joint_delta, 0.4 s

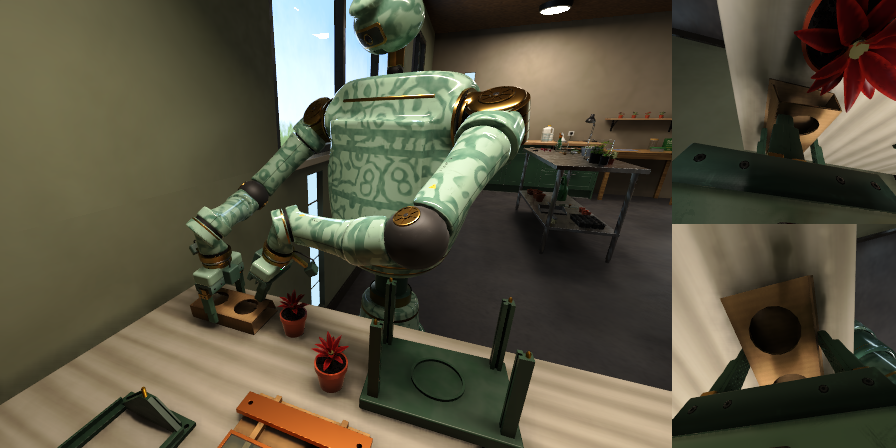R joints 41 28 -53 90 91 -124 -24, 428 -182 30, -10 -4 -99, -91 -39 10, 90. L joints 64 7 -96 93 68 -72 47, 372 -117 59, 17 -39 -91, 92 39 0, 0. Torso joints 424. Base. Camera 682 460 461, -66 -68 -33, -71 70 0

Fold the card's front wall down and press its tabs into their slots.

R463522518549433562470498 L491496496492489506500501 B500500500
